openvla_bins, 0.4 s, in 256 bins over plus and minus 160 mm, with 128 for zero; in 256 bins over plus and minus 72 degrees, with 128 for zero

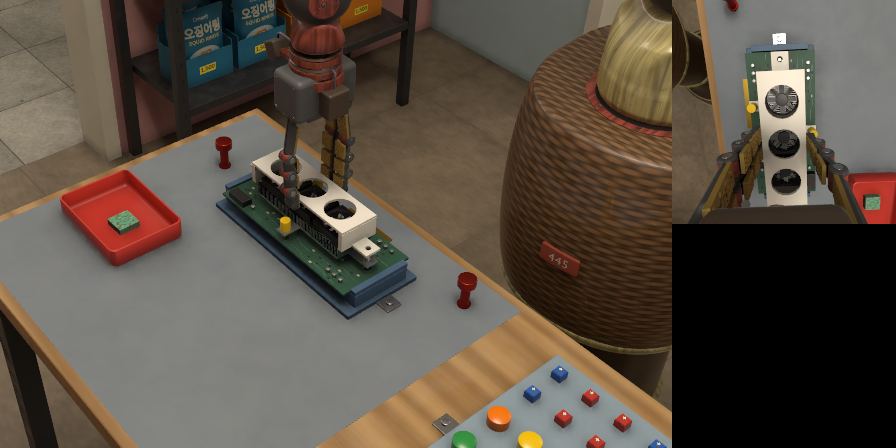R -29 -52 1281, -3 77 64, -77 39 -50, 57. Camera 885, 3 -77 -64

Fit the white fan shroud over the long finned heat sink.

127 132 131 128 128 128 98
